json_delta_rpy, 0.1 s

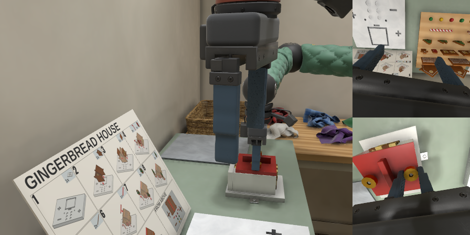R 609 112 97, 0 0 -100, -20 98 0, 28. L 519 631 347, 0 0 -100, 0 100 0, 110. Base. Camera 436 969 453, 42 -87 -25, -90 -43 -2

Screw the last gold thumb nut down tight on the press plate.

{"right": {"position": {"x": -0.8, "y": 0.2, "z": 0.0}, "rotation": {"roll": -0.2, "pitch": 0.2, "yaw": -11.6}, "grip": 0.16}}
